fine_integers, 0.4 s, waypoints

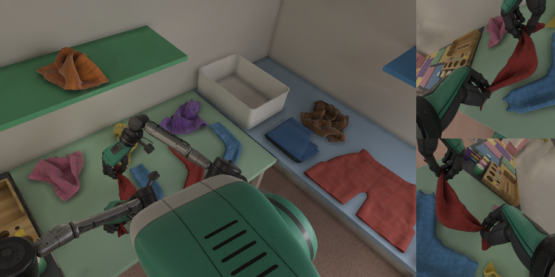R 613 -78 87, 0 1 -100, 7 100 1, 1, tips 16 41 123, 21 58 125, 4 57 125, -13 54 122, -27 55 109. L 441 8 85, 0 0 -100, -80 -60 0, 1, tips 16 -43 122, 21 -59 125, 4 -59 124, -12 -55 121, -28 -57 109. Base. Camera -60 179 1015, 48 -50 -72, -65 -76 9
61306,-7774,8672,-1128,-31387,-184,141,1552,4096,12270,2051,5806,12515,438,5668,12450,-1259,5361,12170,-2726,5488,10922,44115,816,8458,28087,-14059,-75,81,1571,-4300,12243,2092,-5879,12519,414,-5884,12416,-1207,-5457,12149,-2752,-5725,10944,0,0,0

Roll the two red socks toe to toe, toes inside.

61357,-10967,8622,-1120,-31366,-158,0,1574,4703,12051,2109,5439,12354,445,5437,12358,-1260,5418,12169,-2719,5476,10923,44077,-2372,8491,28089,-14055,-79,27,1649,-4889,12035,2097,-5432,12357,418,-5838,12456,-1208,-5449,12150,-2734,-5775,10945,10,0,-1
